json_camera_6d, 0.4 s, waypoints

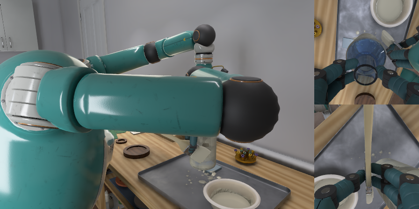R 110 138 710, -2 89 45, 7 -45 89, 1, tips 0 -8 145, 12 11 146, -12 11 146. L 159 7 759, 3 98 20, -70 16 -69, 26, tips 0 22 146, 12 -20 146, -12 -22 146. Base. Camera 447, -3 -98 -21
{"right": {"position": [0.110, 0.138, 0.710], "rotation": [-0.997, -0.048, 0.056, 0.071, -0.447, 0.892], "gripper": 0.001, "thumb": [0.000, -0.008, 0.145], "index": [0.012, 0.011, 0.146], "middle": [-0.012, 0.011, 0.146]}, "left": {"position": [0.159, 0.007, 0.759], "rotation": [0.711, 0.123, -0.692, -0.702, 0.165, -0.693], "gripper": 0.026, "thumb": [0.000, 0.022, 0.146], "index": [0.012, -0.020, 0.146], "middle": [-0.012, -0.022, 0.146]}, "base": [0.000, 0.000, 0.000]}

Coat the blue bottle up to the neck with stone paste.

{"right": {"position": [0.162, 0.169, 0.641], "rotation": [-0.879, -0.467, -0.099, 0.136, -0.443, 0.886], "gripper": 0.000, "thumb": [0.000, 0.021, 0.128], "index": [0.012, -0.015, 0.132], "middle": [-0.012, -0.011, 0.136]}, "left": {"position": [0.159, 0.005, 0.759], "rotation": [-0.073, 0.206, -0.976, -0.997, 0.012, 0.077], "gripper": 0.011, "thumb": [0.000, -0.010, 0.130], "index": [0.012, 0.002, 0.136], "middle": [-0.012, 0.003, 0.136]}, "base": [0.000, 0.000, 0.000]}
